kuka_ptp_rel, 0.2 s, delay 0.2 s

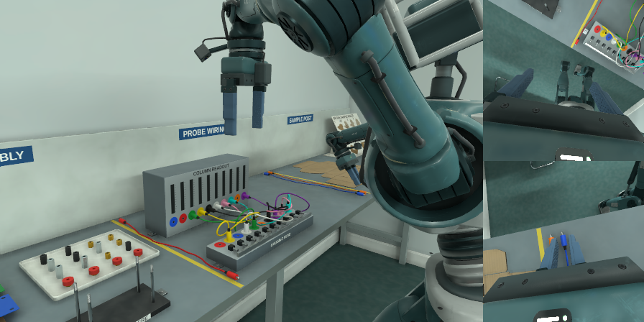R joints 100 83 -125 58 -84 104 -14, 231 -658 61, -55 13 -82, 24 97 0, 21. L joints 151 44 -119 105 134 -98 53, 362 206 377, 0 0 -100, 0 -100 0, 110. Torso joints 356. Base. Camera 95 779 450, 42 -88 -22, -90 -43 1

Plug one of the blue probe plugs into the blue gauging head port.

R: PTP_REL {A1 -3.84, A2 -1.38, A3 -1.00, A4 -1.91, A5 2.74, A6 -3.70, A7 -1.02}
L: PTP_REL {A1 -0.04, A2 -0.09, A3 0.00, A4 -0.07, A5 0.01, A6 0.01, A7 0.00}
